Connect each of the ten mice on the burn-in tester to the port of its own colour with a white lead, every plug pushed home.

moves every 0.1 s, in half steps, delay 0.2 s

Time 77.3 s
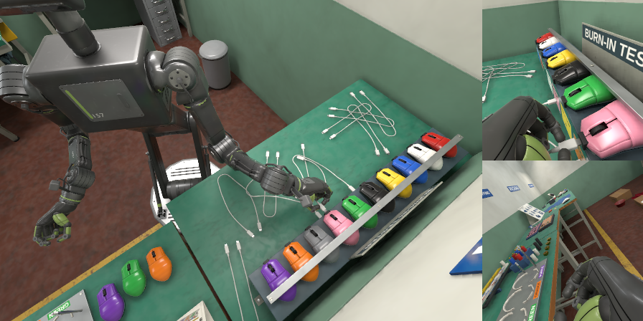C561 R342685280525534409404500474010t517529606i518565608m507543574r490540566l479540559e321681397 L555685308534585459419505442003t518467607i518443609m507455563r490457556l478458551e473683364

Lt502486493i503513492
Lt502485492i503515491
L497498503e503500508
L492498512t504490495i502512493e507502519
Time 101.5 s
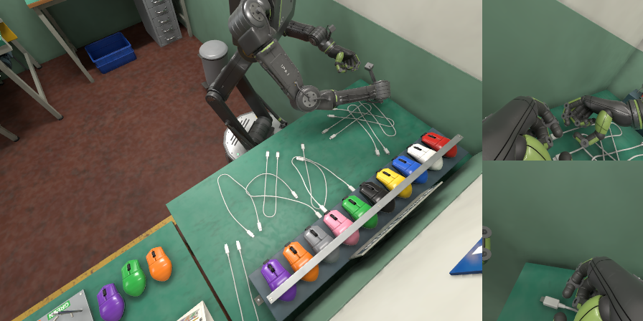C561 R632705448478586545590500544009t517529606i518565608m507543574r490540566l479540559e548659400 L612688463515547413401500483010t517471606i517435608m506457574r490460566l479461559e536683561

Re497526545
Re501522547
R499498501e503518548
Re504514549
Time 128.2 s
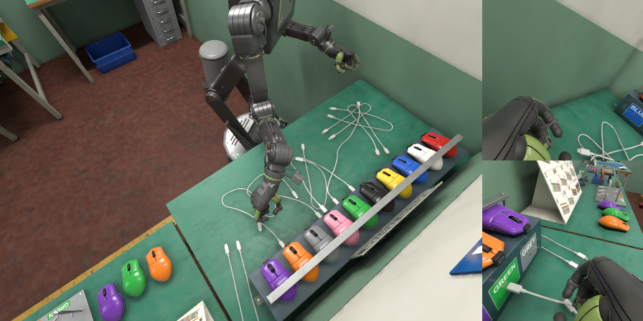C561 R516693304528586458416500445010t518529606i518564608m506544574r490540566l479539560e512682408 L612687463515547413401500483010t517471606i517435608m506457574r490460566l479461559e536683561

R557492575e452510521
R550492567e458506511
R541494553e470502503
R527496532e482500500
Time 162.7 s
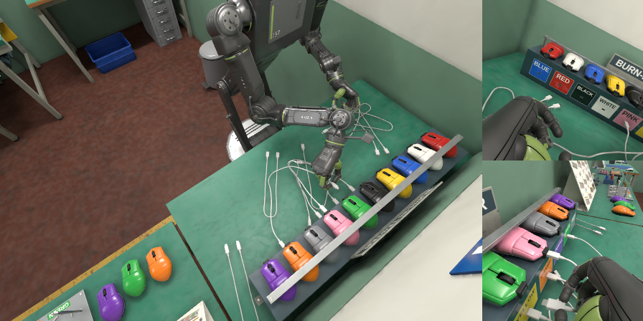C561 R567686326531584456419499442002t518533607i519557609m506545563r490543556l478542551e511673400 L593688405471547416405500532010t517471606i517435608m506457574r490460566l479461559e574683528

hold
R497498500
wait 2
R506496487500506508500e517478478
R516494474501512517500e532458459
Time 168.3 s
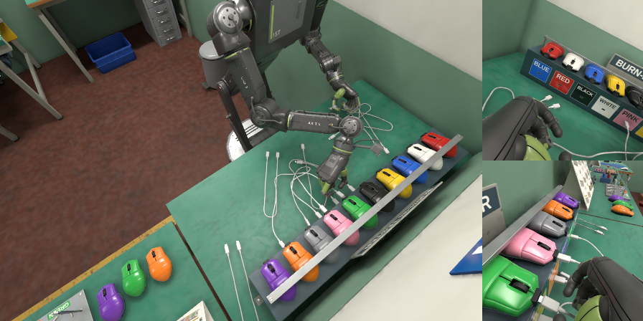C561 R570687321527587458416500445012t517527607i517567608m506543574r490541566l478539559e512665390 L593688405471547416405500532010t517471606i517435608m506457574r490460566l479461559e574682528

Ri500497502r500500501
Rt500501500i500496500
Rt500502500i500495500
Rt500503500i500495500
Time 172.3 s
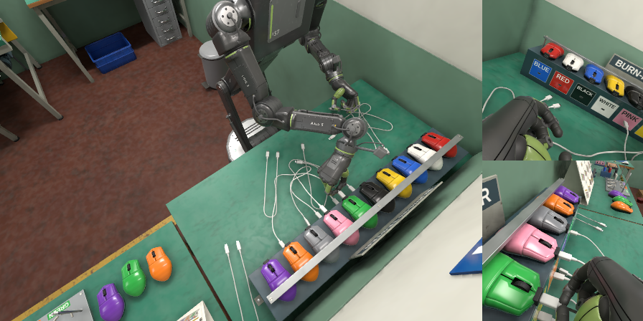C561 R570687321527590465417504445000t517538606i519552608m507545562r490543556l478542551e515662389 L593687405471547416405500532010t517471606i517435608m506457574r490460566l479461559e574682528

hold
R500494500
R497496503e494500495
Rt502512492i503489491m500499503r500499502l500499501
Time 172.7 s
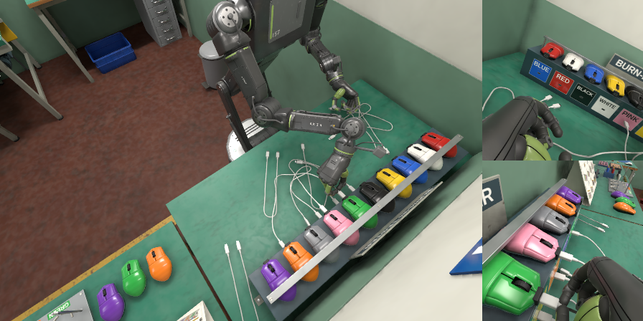C561 R570687321528590465417504444000t517538606i519552608m507545562r490543556l478542551e514663389 L593687405471547416405500532010t517471606i517435608m506457574r490460566l479461559e574682528

R497496503500500500500t501501498i500502497m500498507r500499504l501498505
Rt500492502i498511500m500499510r500497507l501497506
Rt500490501i498513500m500500506r500498508l501498507
Rt500490501i499512501m500500502r500499505l500499504
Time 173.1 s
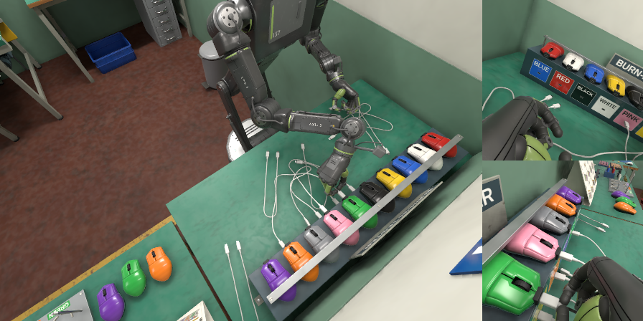C561 R570687321528589465418504444000t518538605i519554607m507543567r490542559l479540554e513663389 L593688405471547416405500532010t517471606i517435608m506457574r490460566l479461559e574682528

Rt500496500i500504500m499500502
Rm499500503r500500501l500500501
R499498501t500501500
R497490503499500501500
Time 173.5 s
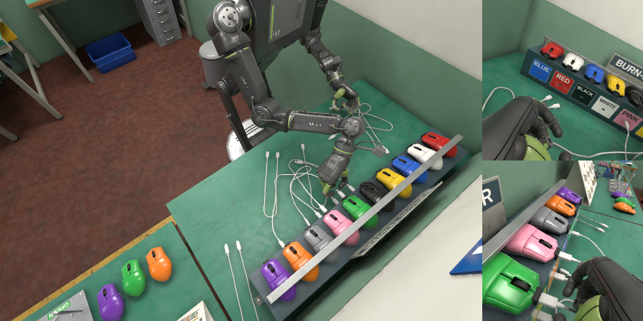C561 R570687321528589465417504444011t518528607i518566607m506543572r490540565l479539559e513663389 L593688405471547416405500532010t517471606i517435608m506457574r490460566l479461559e574682528

R495478506497500503500
R478466515496492502500
R458460526494484500500
R435466528494478497500
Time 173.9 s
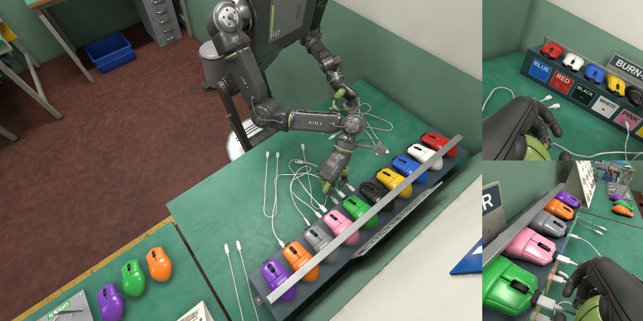C561 R569684322527589464418502443010t518529607i518565607m506543574r490540566l479539559e513663389 L593688405471547416405500532010t517471606i517435608m506457574r490460566l479461559e574682528

R420472520493472496500
R416484495496472496500e392522492
R419492468497472497500e396506484
R428500449499476499500e410496487
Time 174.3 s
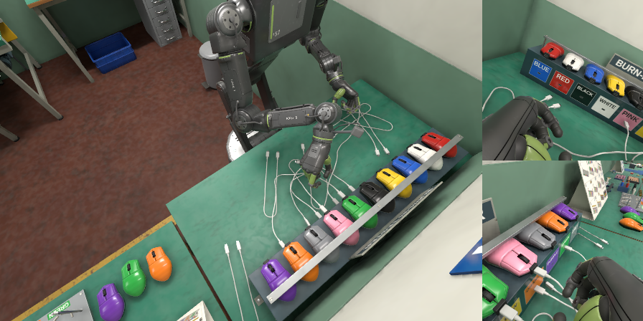C561 R555677326535587465430500429010t518529607i518565607m506543574r490540566l479539559e496670389 L593687405471547416405500533010t517471606i517435608m506457574r490460566l479461559e574682528

R437506441500480500500e426490490
R454526443500484500500e444490493
R475544450500488500500
R497556465500492500500
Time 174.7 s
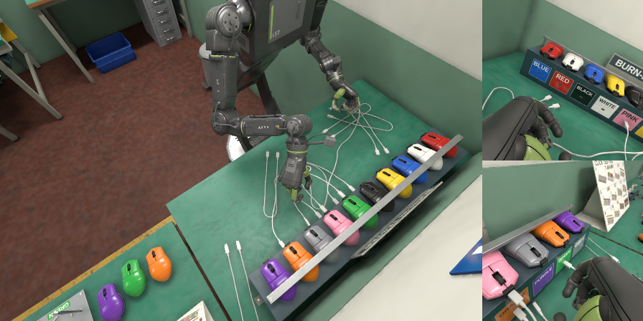C561 R540678315541587471443500418010t518529607i518565607m506543574r490540566l479539559e476670386 L593687405471547416405500533010t517471606i517435608m506457574r490460566l479461559e574682528

R513560477
R519558488
R518554492
R514550496
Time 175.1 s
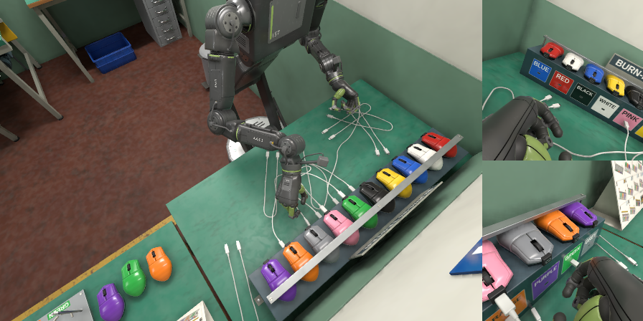C561 R539690308542587474447500415010t518529607i518565607m506543574r490540566l479539559e473670387 L593688405471547416405500532010t517471606i517435608m506457574r490460566l479461559e574682528

R511546499
R507536501
R504526501
R504512501
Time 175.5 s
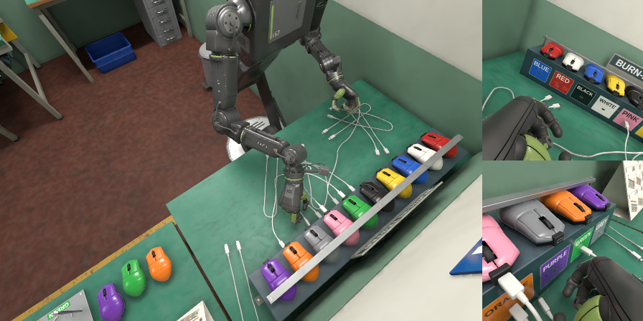C561 R543703306542587474447500415010t518529607i518565607m506543574r490540566l479539559e477672389 L593688405471547416405500532010t517471606i517435608m506457574r490460566l479461559e574682528

hold
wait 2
R499498501
R500500500
R507508493
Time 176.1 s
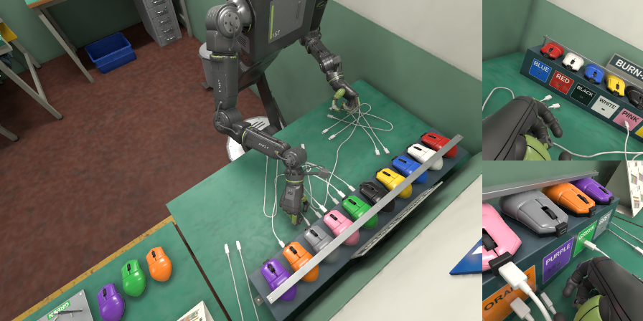C561 R544705306542587474447500415010t518529607i518565607m506543574r490540566l479539559e478673390 L593688405471547416405500532010t517471606i517435608m506457574r490460566l479461559e574682528

R516514485
R518518483499500499500
R516520485e518492489
R509520492
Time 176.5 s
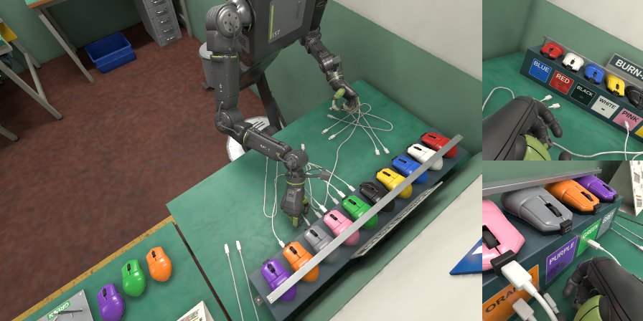C561 R545707304542587474447500415010t517529607i518565607m506543574r490540566l479539559e480672389 L593687405471547416405500532010t517471606i517435608m506457574r490460566l479461559e574682528

R503520497
Rt501501499
R499504501
Rt500505500i500495500
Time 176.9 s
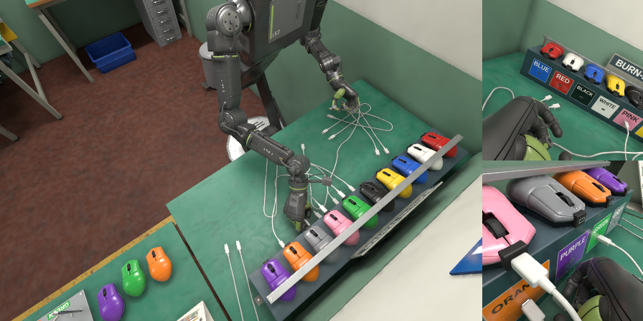C561 R548712302543586473447500415011t517529606i518565607m506543574r490540566l479539559e483672388 L593687405471547416405500532010t517471606i517435608m506457574r490460566l479461559e574682528

hold
hold
Ri500495500
hold
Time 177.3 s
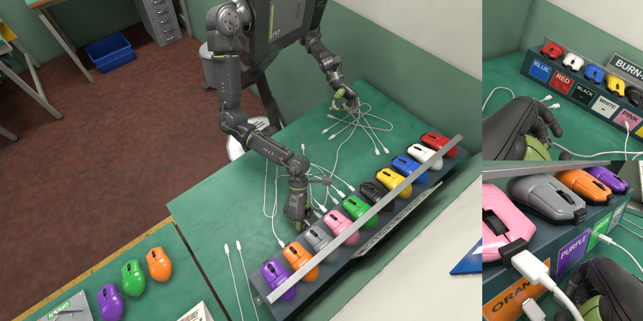C561 R548712302543586473447500415007t517530606i518562608m506543574r490540566l479539559e483672388 L593687405471547416405500532010t517471606i517435608m506457574r490460566l479461559e574682528

Rt500499500i500495500
Rt500498500i500495500
hold
Ri500495500
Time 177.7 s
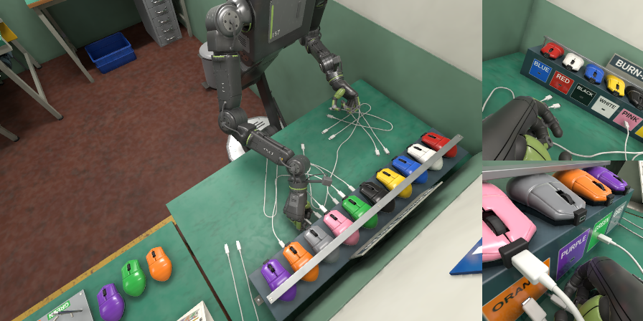C561 R548712302543586473447500415004t517532606i518558608m506543574r490540566l479539559e483672388 L593687405471547416405500532010t517471606i517435608m506457574r490460566l479461559e574682528

Ri500495500
Ri501495500
Ri501495499
Rt500503499i500498498
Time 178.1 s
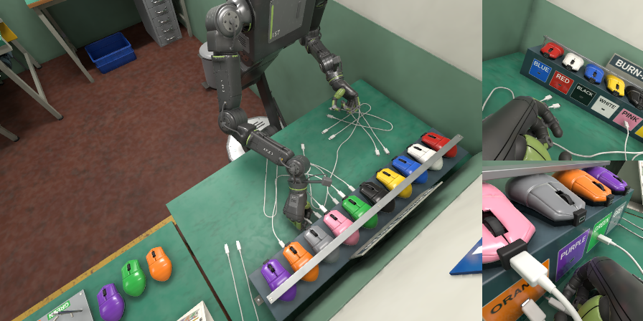C561 R547712302543586473447500415003t517530606i519553608m506543574r490540566l479539559e483672388 L593687405471547416405500532010t517471606i517435608m506457574r490460566l479461559e574682528

Rt501509497i501493495m500500498r500500498l500501498
Rt501514494i502489492m500500497r500500497l501500497
Rt502514494i503487492
Rt501514493i503486490m500500497r500500497l501501498
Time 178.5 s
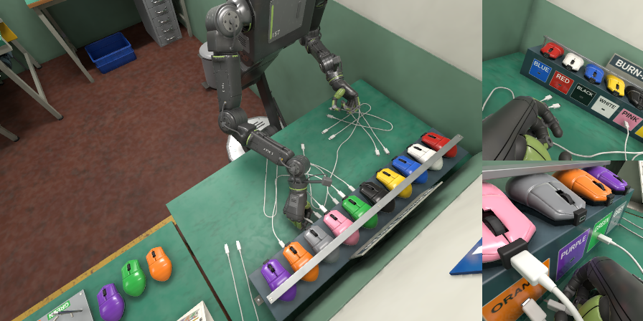C561 R548712302543586473447500415001t517532606i519552608m506543574r490540565l479539559e483672388 L593687405471547416405500532010t517471606i517435608m506457574r490460566l479461559e574682528

Ri503485490m500500497r500500497l501500498
Rt502514492m500500497l500500498
Rm500500497r500500497l500500498
hold
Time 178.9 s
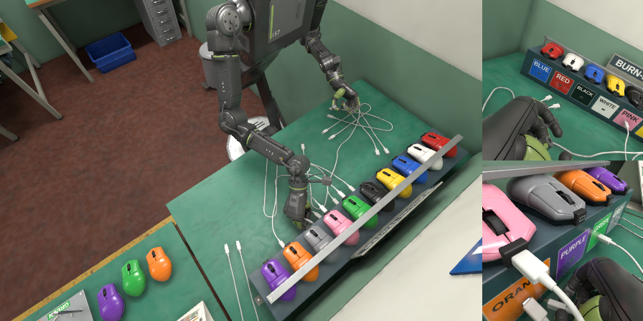C561 R548712302543586473447500415000t517534606i519552609m506544570r490540561l479540556e483672388 L593687405471547416405500532010t517471606i517435608m506457574r490460566l479461559e574682528

Ri503484489m500500497r500501497l500501498
hold
Rm500500497l500501498
Rm500501498r499501499
hold
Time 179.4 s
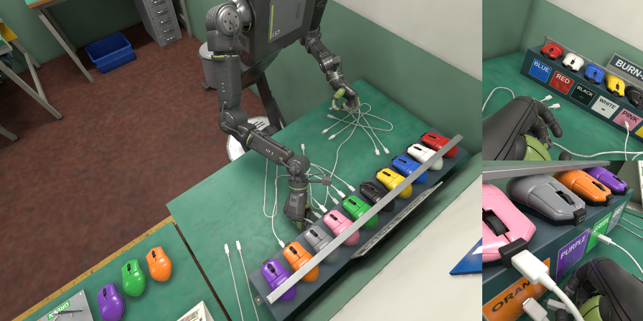C561 R548712302543586473447500415000t517534607i519552609m506544565r491541558l479540553e483672388 L593687405471547416405500532010t517471606i517435608m506457574r490460566l479461559e574682528

hold
Rm500501499r500501499l500501499
hold
hold
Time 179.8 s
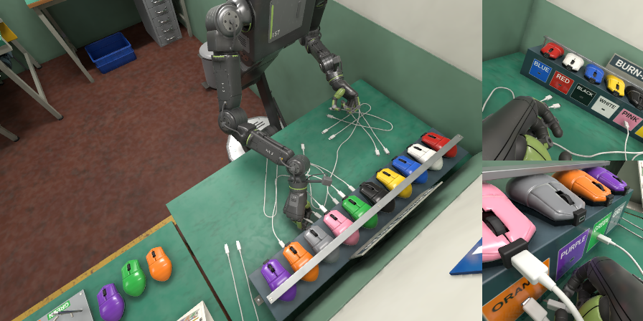C561 R548712302543586473447500415000t517534607i519552609m506545564r490541557l478541552e483672388 L593687405471547416405500532010t517471606i517435608m506457574r490460566l479461559e574682528

hold
hold
hold
hold
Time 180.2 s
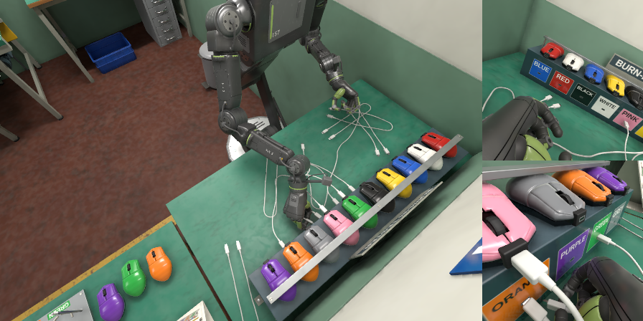C561 R548712302543586473447500415000t517534607i519552609m506545563r490542556l478542551e483672388 L593687405471547416405500532010t517471606i517435608m506457574r490460566l479461559e574682528

hold
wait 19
R494500497
R490494496
R483484495
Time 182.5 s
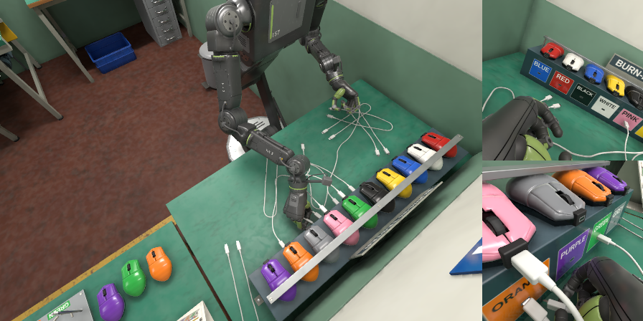C561 R548712302543586473447500415000t517534607i519552609m506545563r490542556l478542551e483672388 L593687405471547416405500532010t517471606i517435608m506457574r490460566l479461559e574682528

R476474497t502513493i503486490r500501500
R469466505t501508496i502489493r500501499
R464462513t501506497i501491494
R460464518i502491494
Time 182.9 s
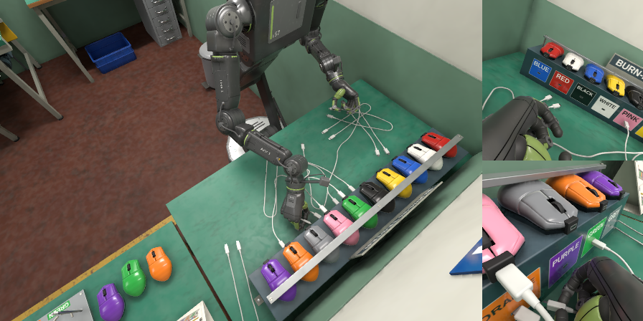C561 R544709301543586473447500415000t517534607i519552609m506545563r490542556l478542551e480671388 L593688405471547416405500532010t517471606i517435608m506457574r490460566l479461559e574682528

R461464516
R470470513
R478478510
R488488508
